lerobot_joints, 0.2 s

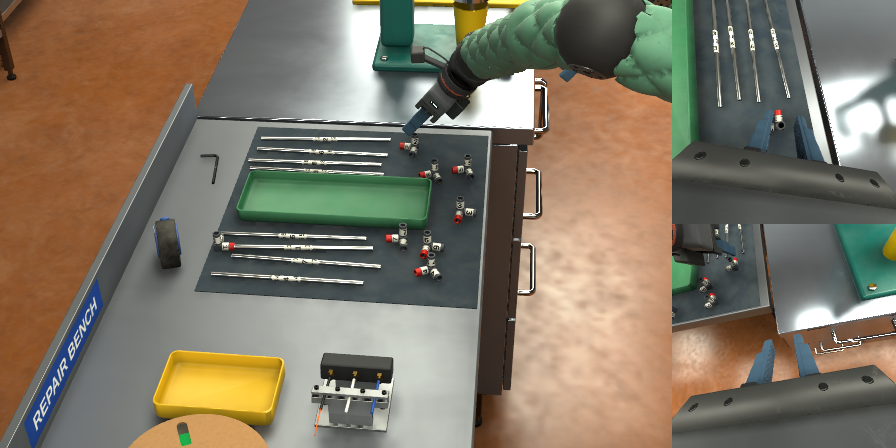R joints 76 19 -75 90 -119 63 24, 901 158 997, 44 47 -77, 73 -68 0, 27. L joints -64 143 36 83 -107 42 83, 1009 437 941, 55 25 -80, 42 -91 0, 30. Torso joints 653. Camera -307 1536 1990, 66 -46 -60, -60 -80 -5
{"right_j1.pos": 76.4, "right_j2.pos": 19.3, "right_j3.pos": -75.4, "right_j4.pos": 90.4, "right_j5.pos": -118.9, "right_j6.pos": 62.5, "right_j7.pos": 23.8, "right_grip.pos": 25, "left_j1.pos": -64.4, "left_j2.pos": 142.5, "left_j3.pos": 36.2, "left_j4.pos": 83.1, "left_j5.pos": -106.8, "left_j6.pos": 42.5, "left_j7.pos": 82.5, "left_grip.pos": 27, "t1.pos": 652.9}

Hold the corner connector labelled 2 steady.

{"right_j1.pos": 76.4, "right_j2.pos": 19.3, "right_j3.pos": -75.3, "right_j4.pos": 90.3, "right_j5.pos": -118.8, "right_j6.pos": 62.5, "right_j7.pos": 23.8, "right_grip.pos": 25, "left_j1.pos": -64.9, "left_j2.pos": 140.9, "left_j3.pos": 36.2, "left_j4.pos": 83.6, "left_j5.pos": -107.2, "left_j6.pos": 36.7, "left_j7.pos": 74.3, "left_grip.pos": 27, "t1.pos": 652.9}
